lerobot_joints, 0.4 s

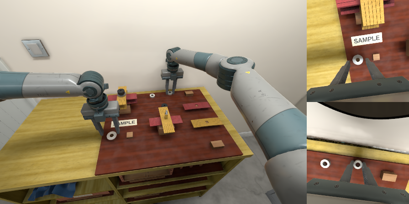R joints 90 18 -102 47 -82 81 -151, 801 -213 27, 0 0 -100, 0 -100 0, 33. L joints 96 37 -100 122 -89 82 -95, 498 143 68, 0 0 -100, 0 -100 0, 62. Torso joints 696. Base. Camera 140 -11 558, 73 -10 -67, -13 -99 0
{"right_j1.pos": 90.2, "right_j2.pos": 18.3, "right_j3.pos": -102.2, "right_j4.pos": 47.4, "right_j5.pos": -81.9, "right_j6.pos": 81.1, "right_j7.pos": -151.5, "right_grip.pos": 26, "left_j1.pos": 96.3, "left_j2.pos": 36.9, "left_j3.pos": -100.1, "left_j4.pos": 122.3, "left_j5.pos": -89.4, "left_j6.pos": 82.1, "left_j7.pos": -95.1, "left_grip.pos": 48, "t1.pos": 696.4, "forward.pos": 0.0, "left.pos": 0.0, "turn_left.pos": 0.0}

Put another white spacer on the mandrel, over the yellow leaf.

{"right_j1.pos": 90.9, "right_j2.pos": 19.7, "right_j3.pos": -102.3, "right_j4.pos": 51.3, "right_j5.pos": -82.0, "right_j6.pos": 81.2, "right_j7.pos": -147.9, "right_grip.pos": 23, "left_j1.pos": 96.3, "left_j2.pos": 36.9, "left_j3.pos": -100.1, "left_j4.pos": 122.3, "left_j5.pos": -89.4, "left_j6.pos": 82.1, "left_j7.pos": -95.1, "left_grip.pos": 48, "t1.pos": 696.4, "forward.pos": 0.1, "left.pos": 0.1, "turn_left.pos": 0.0}
